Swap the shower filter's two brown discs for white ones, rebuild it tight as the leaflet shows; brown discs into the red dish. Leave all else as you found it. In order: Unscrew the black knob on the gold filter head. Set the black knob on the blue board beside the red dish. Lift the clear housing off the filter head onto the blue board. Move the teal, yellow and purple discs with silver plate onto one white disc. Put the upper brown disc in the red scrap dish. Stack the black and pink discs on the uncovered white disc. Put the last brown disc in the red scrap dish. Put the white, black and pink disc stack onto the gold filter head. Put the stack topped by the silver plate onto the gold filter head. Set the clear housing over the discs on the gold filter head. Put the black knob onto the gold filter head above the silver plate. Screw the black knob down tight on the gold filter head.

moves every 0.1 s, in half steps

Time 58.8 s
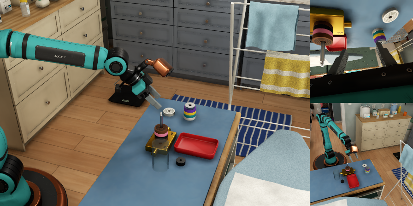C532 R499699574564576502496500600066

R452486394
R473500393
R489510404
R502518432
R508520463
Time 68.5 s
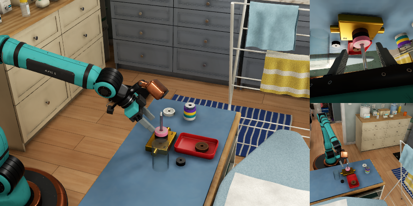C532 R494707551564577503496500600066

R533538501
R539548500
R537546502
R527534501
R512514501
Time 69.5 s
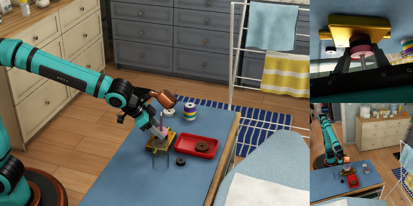C532 R503718551564576502496500600046

R498498501500500500490
R498498501500500500490
R499498502500500500490
hold
hold
R498498499
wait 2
R498486499
R498472499
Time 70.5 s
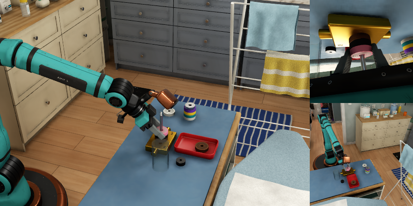C532 R503717551564577502496500600045

R498442501
R498418501
R498394501
R500386500
R500392500
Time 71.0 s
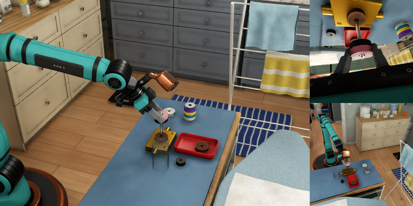C532 R503697551564577502496500600045

R499410502
R500440515
R502468532
R506498560
R508520583
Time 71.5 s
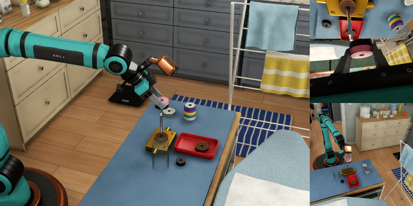C532 R504688558564577502496500600045

R510538600
R510546608
R511548611
R511550611
R512550609
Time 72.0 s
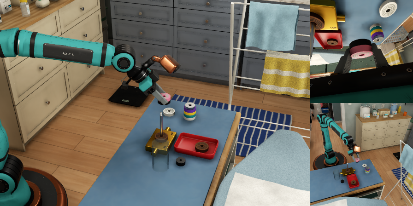C532 R507699582564577502497501600045

R512548607
R510548600
R509544589
R505534566
R503526542
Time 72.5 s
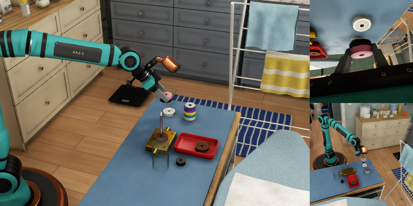C532 R509709601564577502496501600045

hold
R498504506
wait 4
R499496496
hold
hold
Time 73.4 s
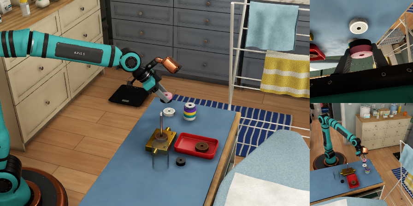C532 R509711603564577502496500600045

hold
R500504500500502500500
R506514500
R512534501
R516548500
R513554499
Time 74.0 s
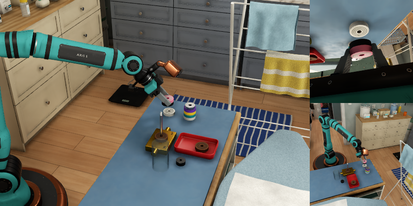C532 R511715603564577502497500600045

R508546500
R500534500
R498524499
R498512499
R498504499500500500521
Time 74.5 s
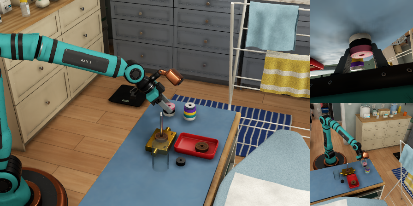C532 R512724603564577502497500600045

R498498499
hold
hold
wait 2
R492490498
R482478497
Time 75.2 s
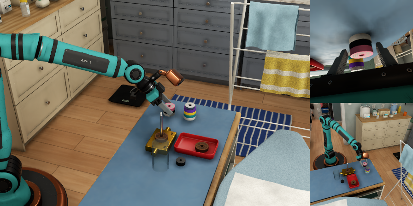C532 R512724603564577502497500600066

R465458490
R452440479
R447434450
R453438423
R461450400
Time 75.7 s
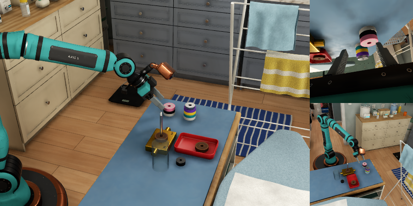C532 R503713596564577502497500600066

R466458389
R468468383500500500500
R468476381
R470488382
R470498384
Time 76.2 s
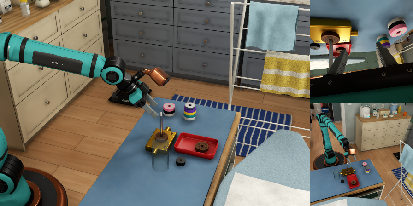C532 R496706570564577503496500600066

R474508391
R481514403
R493518434
R502520461
R506514485
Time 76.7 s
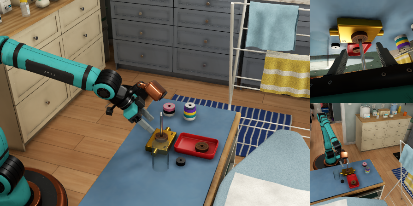C532 R494710551564577502497500600066

hold
hold
hold
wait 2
R499498502
hold
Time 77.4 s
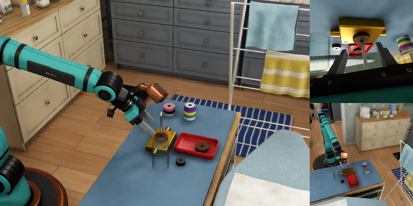C532 R494711550564577502497500600066

hold
R498498501
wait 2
R506506502
R516520502
R532538503
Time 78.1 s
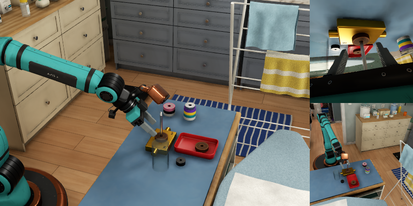C532 R496713551564577502497500600066

R541548501
R537544500
R527532501
R512514501
R504504501
